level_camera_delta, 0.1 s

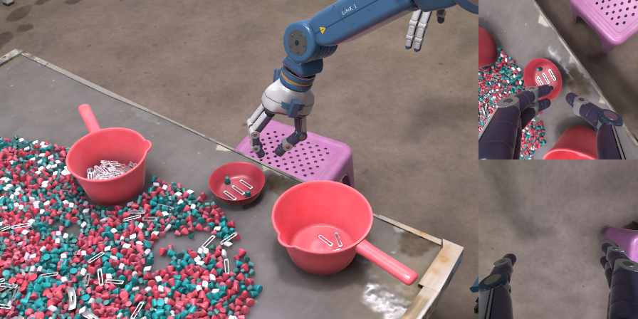R 400 854 1412, 0 100 0, -62 0 -78, 126, tips 0 -75 146, 12 74 147, -12 74 147. L -4 793 931, -34 94 -6, 93 34 15, 22, tips 0 20 146, 12 -19 147, -12 -19 147. Camera 891, -5 66 75, 100 8 0

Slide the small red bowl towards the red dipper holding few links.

R500513500500500500500 L500514500t500500500i500500500m500500500
